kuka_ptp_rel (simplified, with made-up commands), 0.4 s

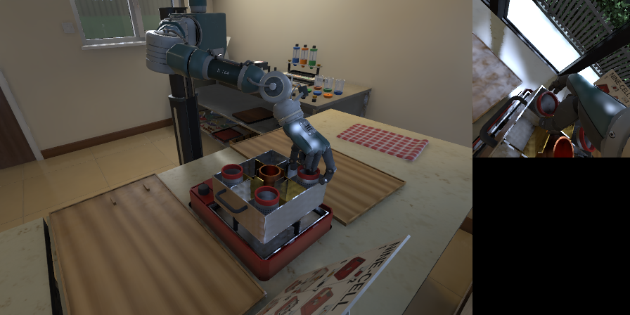R joints 86 53 -98 64 75 -45 29, 699 -397 930, -1 -1 -100, 99 -17 0, 67, tips 15 5 124, 24 88 125, 6 88 125, -10 40 62, -22 40 56. Torso joints 712. Base. Camera 831 -929 1277, -47 72 -50, 84 54 -2

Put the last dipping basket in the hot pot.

PTP_REL {A1 2.54, A2 1.97, A3 0.91, A4 8.21, A5 -3.45, A6 -4.37, A7 4.75}
GRIP(66.3)
SET_thumb({thumb_x -0.1, thumb_y 1.1, thumb_z 0.0})
SET_middle({middle_x 0.1, middle_y -1.3, middle_z 0.0})
SET_ring({ring_x 0.1, ring_y -0.3, ring_z 2.5})
SET_little({little_x -0.3, little_y 0.3, little_z 2.4})
